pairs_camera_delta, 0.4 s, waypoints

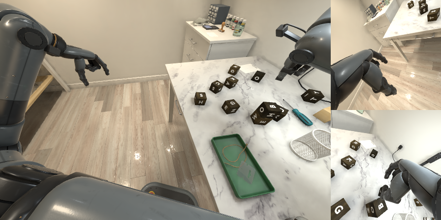R 441 -125 424, 0 61 79, 82 -45 35, 8, tips 17 29 108, 25 64 109, 6 44 75, -13 40 67. L -294 -142 468, -1 65 76, -49 66 -57, 54, tips 17 1 123, 28 -94 125, 6 -44 75, -13 -40 67. Base. Head 13 50. Camera 440, 0 -65 -76

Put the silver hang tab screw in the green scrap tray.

R: position x=-68 y=+38 z=+12 rotation rx=+1.4 ry=+19.8 rz=+25.3 grip=-1 thumb thumb_x=+0 thumb_y=+0 thumb_z=+0 index index_x=+0 index_y=+0 index_z=+0 middle middle_x=+0 middle_y=+0 middle_z=+0 ring ring_x=+0 ring_y=+0 ring_z=+0 | L: position x=+0 y=+0 z=+0 grip=-1 thumb thumb_x=+0 thumb_y=-1 thumb_z=+0 index index_x=+0 index_y=+0 index_z=+0 middle middle_x=+0 middle_y=+0 middle_z=+0 ring ring_x=+0 ring_y=+0 ring_z=-1
